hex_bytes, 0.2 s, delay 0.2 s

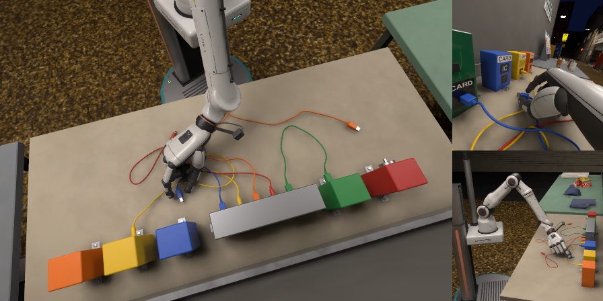R -151 687 124, -6 81 -58, -86 -34 -39, 0, tips 40 73 170, 30 124 178, 9 62 105, -14 57 94, -30 56 85. Base. Camera 1510, -4 94 33, 100 4 0

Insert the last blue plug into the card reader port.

800800800800800800FFF7B885E7D48037AF80F800800800800800800800800800800800800
